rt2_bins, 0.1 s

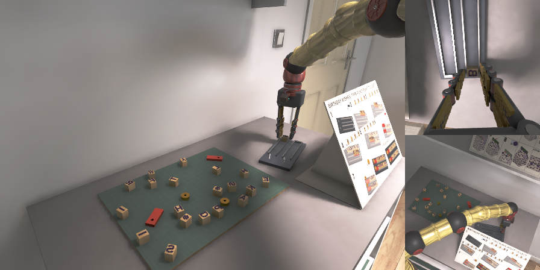R 629 -570 50, 0 0 -100, 99 10 0, 34. Base. Camera 307 345 445, 59 -70 -40, -77 -64 -1

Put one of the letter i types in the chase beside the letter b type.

0 129 130 133 128 128 128 190 128 128 128
